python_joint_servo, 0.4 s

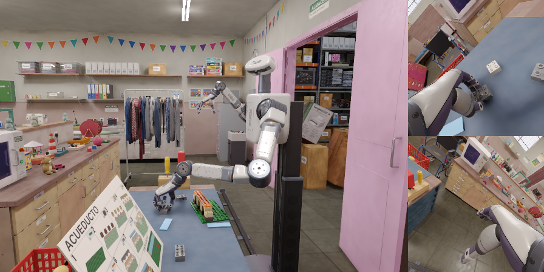R joints -44 73 89 122 92 -98 15, 339 -477 451, 0 0 -100, 100 0 0, 96, tips 15 -12 123, 21 106 124, 4 106 125, -13 107 122, -28 104 102. L joints 23 38 -30 89 33 -56 17, 595 284 35, 0 0 -100, -99 15 0, 27, tips 15 -25 124, 24 -67 125, 6 -67 125, -9 -40 60, -21 -39 54. Torso joints 800. Base. Camera 491 1399 522, -7 -99 -13, -100 7 0
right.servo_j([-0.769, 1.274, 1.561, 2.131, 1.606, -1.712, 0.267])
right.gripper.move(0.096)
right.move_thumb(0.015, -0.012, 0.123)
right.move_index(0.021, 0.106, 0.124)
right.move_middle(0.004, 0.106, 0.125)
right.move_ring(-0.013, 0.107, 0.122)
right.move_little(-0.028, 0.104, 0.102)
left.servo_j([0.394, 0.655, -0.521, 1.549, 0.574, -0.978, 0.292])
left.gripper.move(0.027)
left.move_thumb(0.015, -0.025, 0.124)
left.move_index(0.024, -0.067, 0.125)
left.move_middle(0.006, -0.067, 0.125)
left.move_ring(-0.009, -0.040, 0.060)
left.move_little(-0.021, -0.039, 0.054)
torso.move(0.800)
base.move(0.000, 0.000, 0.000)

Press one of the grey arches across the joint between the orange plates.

right.servo_j([-0.768, 1.273, 1.562, 2.133, 1.607, -1.714, 0.267])
left.servo_j([0.301, 0.734, -0.447, 1.808, 0.509, -1.139, 0.480])
left.gripper.move(0.012)
left.move_thumb(0.017, -0.042, 0.119)
left.move_index(0.023, -0.058, 0.123)
left.move_middle(0.006, -0.058, 0.122)
left.move_ring(-0.009, -0.041, 0.057)
left.move_little(-0.021, -0.040, 0.053)
